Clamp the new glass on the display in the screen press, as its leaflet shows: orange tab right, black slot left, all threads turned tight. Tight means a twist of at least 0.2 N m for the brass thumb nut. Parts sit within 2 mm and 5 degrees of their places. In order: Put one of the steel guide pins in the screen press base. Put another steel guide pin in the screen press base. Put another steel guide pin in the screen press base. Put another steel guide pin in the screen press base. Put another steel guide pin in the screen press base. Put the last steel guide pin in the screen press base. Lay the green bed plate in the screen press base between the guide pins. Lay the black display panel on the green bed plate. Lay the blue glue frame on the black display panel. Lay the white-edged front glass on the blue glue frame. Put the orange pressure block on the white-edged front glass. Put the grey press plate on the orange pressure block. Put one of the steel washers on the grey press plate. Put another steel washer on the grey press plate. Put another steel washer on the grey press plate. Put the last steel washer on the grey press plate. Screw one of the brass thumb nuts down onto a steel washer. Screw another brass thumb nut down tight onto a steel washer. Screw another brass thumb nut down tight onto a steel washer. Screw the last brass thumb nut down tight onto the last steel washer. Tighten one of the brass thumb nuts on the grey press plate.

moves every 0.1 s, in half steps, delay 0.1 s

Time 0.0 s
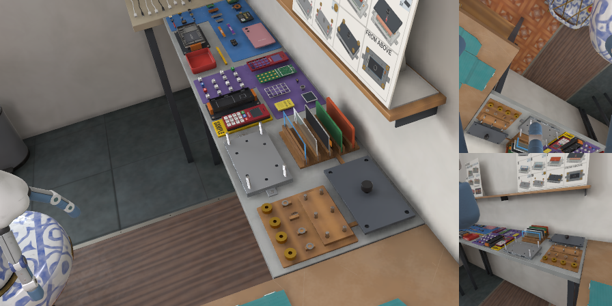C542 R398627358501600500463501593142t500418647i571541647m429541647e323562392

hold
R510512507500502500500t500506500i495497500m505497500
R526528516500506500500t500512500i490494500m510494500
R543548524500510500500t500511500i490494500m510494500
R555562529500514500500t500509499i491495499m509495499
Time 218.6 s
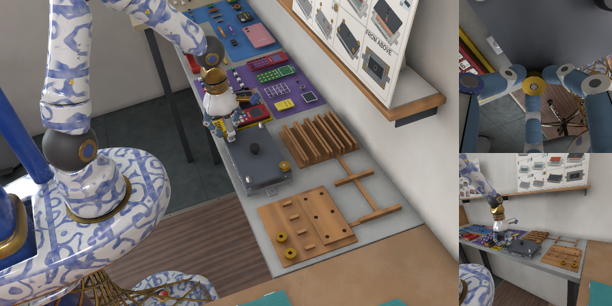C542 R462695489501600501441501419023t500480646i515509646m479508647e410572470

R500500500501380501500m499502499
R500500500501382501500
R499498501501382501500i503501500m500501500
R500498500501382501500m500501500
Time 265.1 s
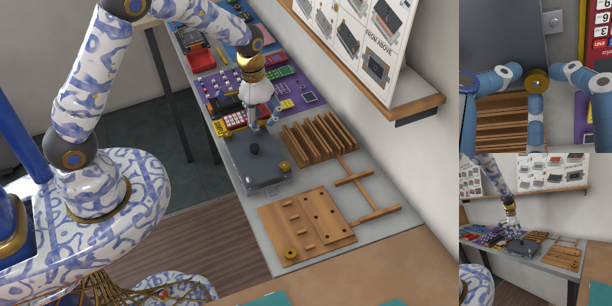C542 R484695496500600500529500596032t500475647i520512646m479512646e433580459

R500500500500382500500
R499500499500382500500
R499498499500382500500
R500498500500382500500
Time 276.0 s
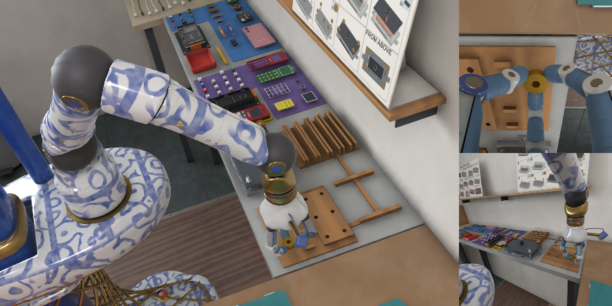C542 R493692398503600500403503524019t500483647i516509646m485509646e427584399

R474460569500470500500e465480500
R469486580501464501500e477494489
R469498583501462501500e487500488
R468500585501462501500e493502490
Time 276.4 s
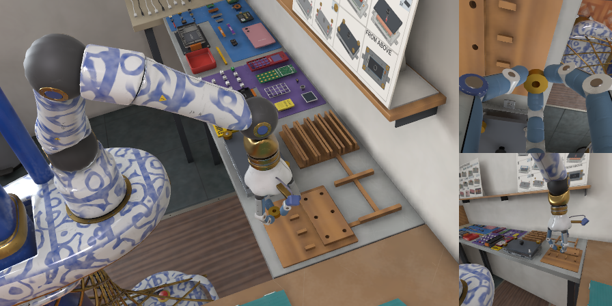C542 R487685412503600499400503501019t500483647i516509646m485509646e418578400

R468500585501462501500e498506487
R468500585501462501500e503506491
R468500585501462501500e510512490
R469502583501464501500e515510498
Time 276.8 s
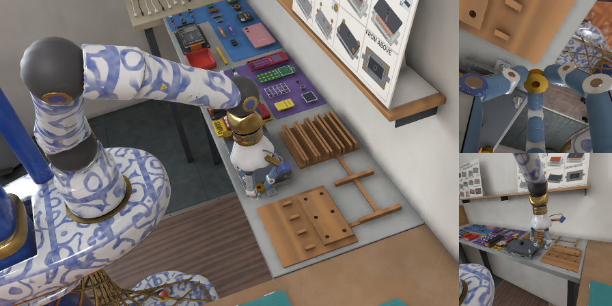C542 R480685431503600500404503473019t500483647i516509646m485509646e418579398

R469504580501464501500e519504509
R476512567501470501500
R484524540501482501500
R493526516501492501500
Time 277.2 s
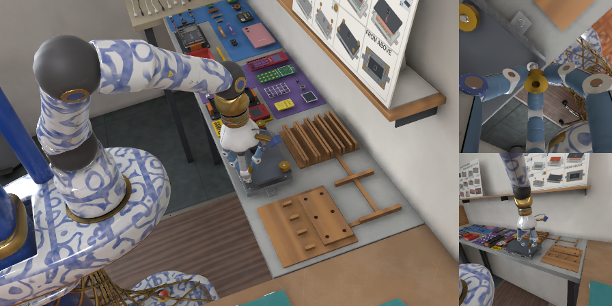C542 R474687446502600500413502451019t500483647i516509646m485509646e421580400

hold
R500502500
hold
hold
R500502500
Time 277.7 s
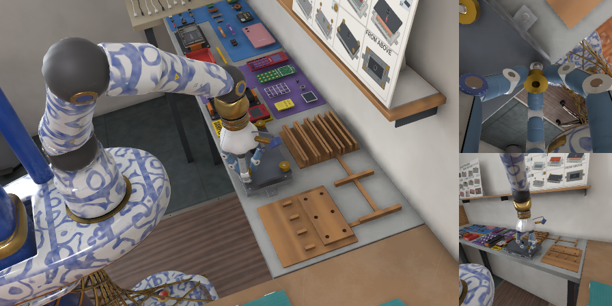C542 R474690447502600501414502450019t500483647i516509646m485509646e424581400

R501506499
R501508499
R500508500
R500510500
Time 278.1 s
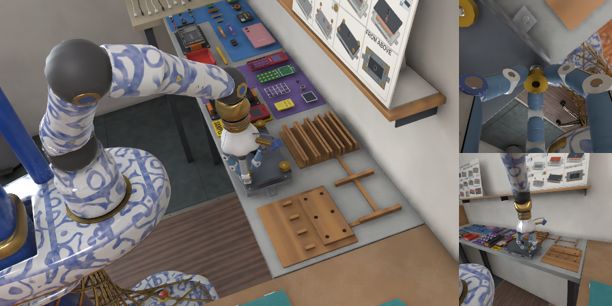C542 R474691447501600501414502450019t500483647i516509646m485509646e425582400

R500510500
R500510500
R500510500
R500508500
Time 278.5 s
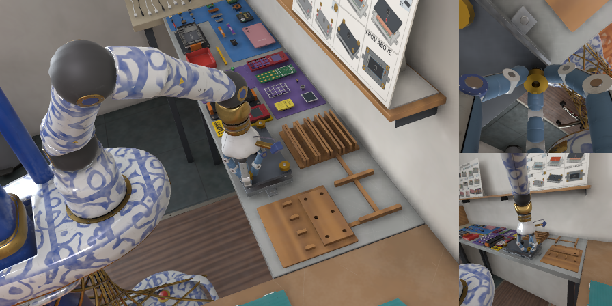C542 R474693447502600501414502450019t500483647i516509646m485509646e426582400

R500506500m514490492
R500500500
hold
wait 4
R501500501499550499500
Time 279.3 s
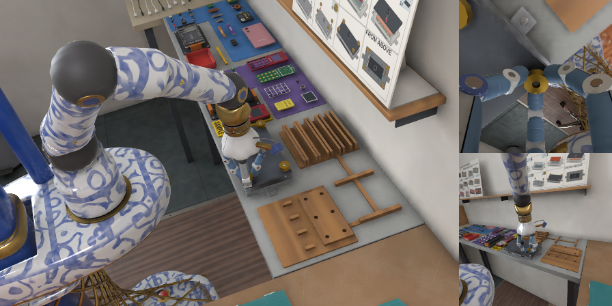C542 R474694447502600501414502450019t500483646i516509646m485509646e426583400

R501500501499598499500
R500500500501618499500
R500500500501620499500
R500500500500620500500
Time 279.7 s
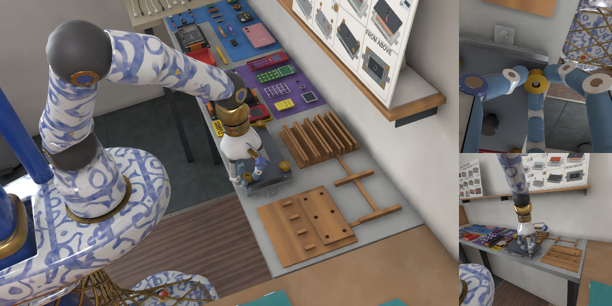C542 R474694447502600500401502515019t500483646i516509646m485509646e425578407

R500500500500618500500
R500500500500620500500
R500500500500620500500
R500500500500620500500
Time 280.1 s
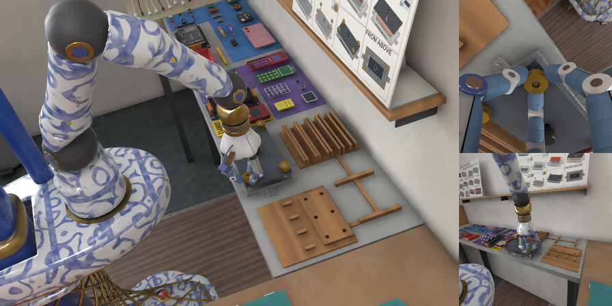C542 R474694447502600499448502586019t500483646i516509646m485509646e423574417

R500500500500618500500
R500500500500620500500
R501500501500620500500e501496523
R501500501500620500500
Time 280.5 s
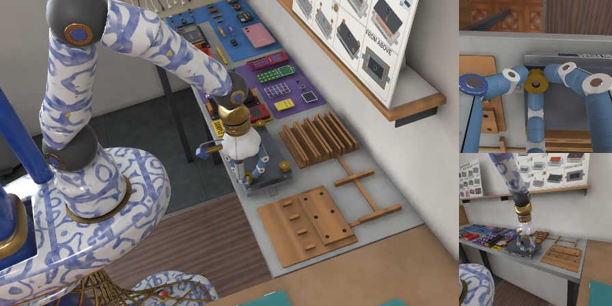C542 R474694447501600499543501590019t500483647i516509646m485509646e423571426

R500502500500618500500
R500502500500618500500i485492492m513490492
R500500500500618500500
R501500501500618500500
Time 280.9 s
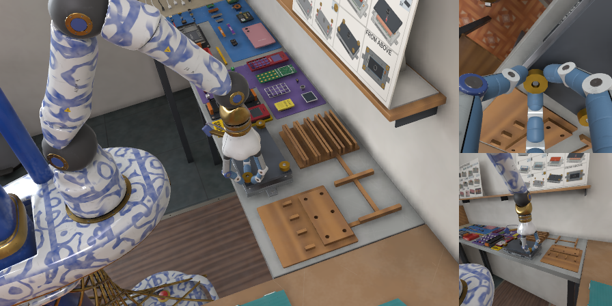C542 R474694447500600500594500535019t500483647i516509646m485509646e422571430

R501500501500618500500
R500500500500618500500
R501500499500620500500
R501500499499618499500
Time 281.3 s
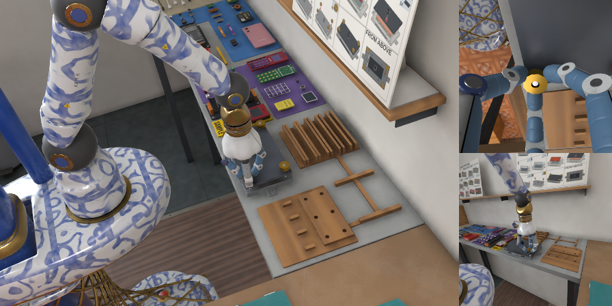C542 R474694447499600501587501451019t500483647i516509646m484508646e422570435

R500500500499618499500
R500500500499618499500e496500516
R500500500500618500500
R500500500500620500500
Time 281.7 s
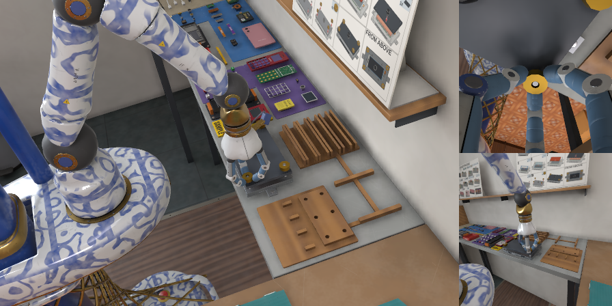C542 R474694447500600501507501400019t500483647i516509646m484508646e421570440

R500500500499620499500
R501500499499620499500
R501500499500610500500t500510496i489494495m511492494
R500500500500568500500t500503499i496498499m504497499
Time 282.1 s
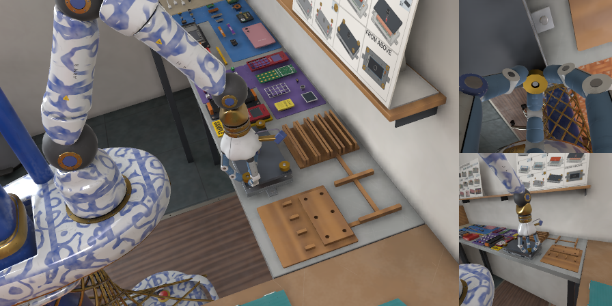C542 R474694447501600501436502423019t500483647i516509646m484508646e420570444

R500500500499516499500t500499500i501500500m500501500
R500500500500454500500t500499500i501500500m499501500
R501502501499406501500t500498499i502501499m499501499
R500502500499384501500t500498499m498501499
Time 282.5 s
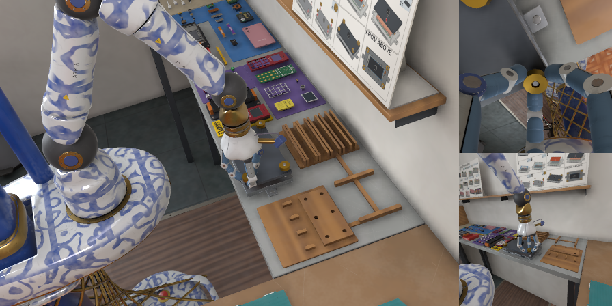C542 R474694447501600501439502421023t500481647i517510647m482509647e420570445

R500500500500380500500t500495500i503502500m497502500
R501498499501382501500t500496500m497503500
R501500499501380501500m498502500e506500470
R500500500501382501500i501501500
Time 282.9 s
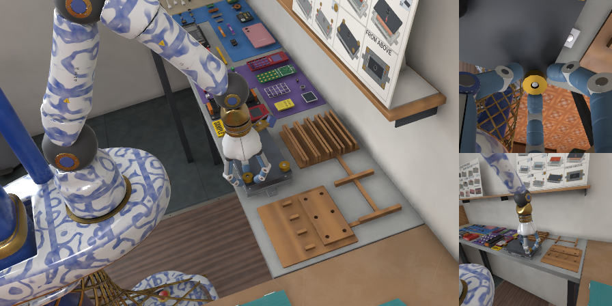C542 R474694447500600501522500402031t500476646i520511646m479512647e421570441

R500500500501382501500
R499500501501380501500
R500500500500382500500
R499500499500382500500
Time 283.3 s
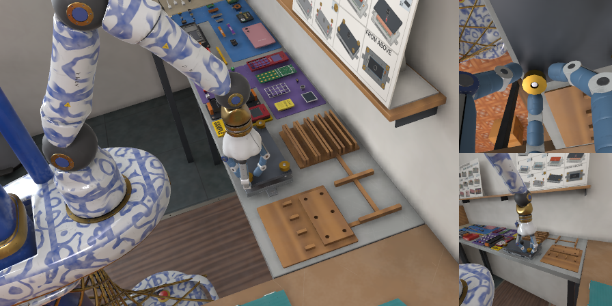C542 R474694447500600500589501455032t500476646i520512646m479512646e422570436

R500500500501382501500m501500500
R500500500501382501500
R500500500500382500500e500504470
R499500499500382500500
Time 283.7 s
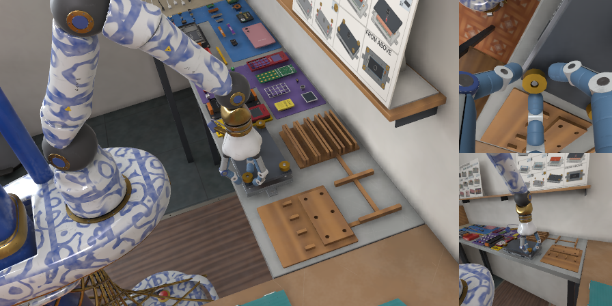C542 R474694447500600500592500539032t500476646i520512646m479512646e423571432

R499500499500382500500
R500500500500382500500
R501500501500382500500
R500500500500380500500
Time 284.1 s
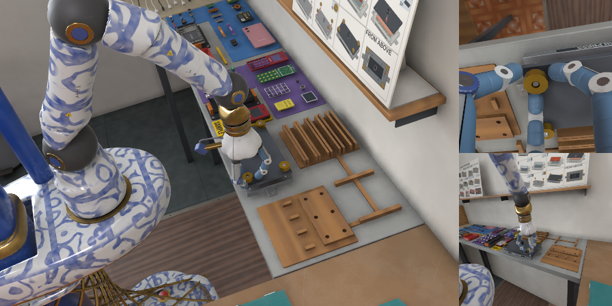C542 R474694447501600499529501596031t500476646i520512646m480512646e423572426

R500498500500382500500
R500498500500382500500e504510460
R500500500500382500500
R500500500500382500500
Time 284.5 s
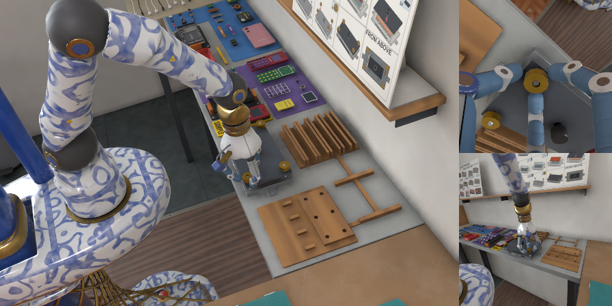C542 R474694447502600499445502584031t500476646i520512646m480512646e424573419

R499500501500382500500
R500500500500382500500
R500500500500382500500t500502500i498499500m502499500
R501500501500382500500t500508500i497498500m504498500
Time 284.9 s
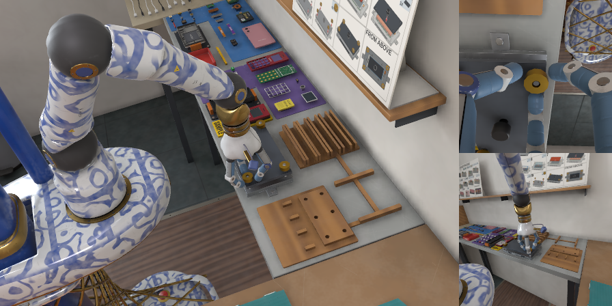C542 R474694447502600500401502512031t500476646i520512646m480512646e425577410

R500500500500390500500t500504500i497498500m504498500e511534450
R500500500500430500500t500504500i496498500m504497500
Rt500504500i496498500m504497500
R499500501500496500500t500502499i498498498m504498498
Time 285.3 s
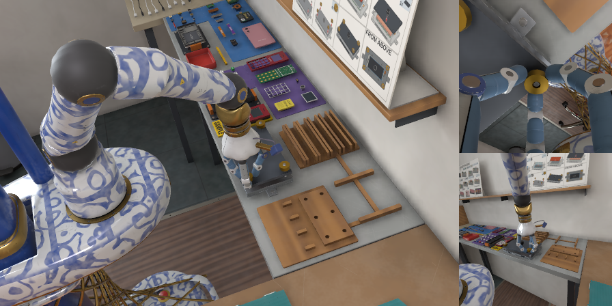C542 R474694447502600501413502450023t500482646i517511647m482510647e426582400

Rt500505498i493495496m508496496
R500502500500508500500t500507496i490493494m510495494
R500500500500550500500i490494495
R500500500500594500500
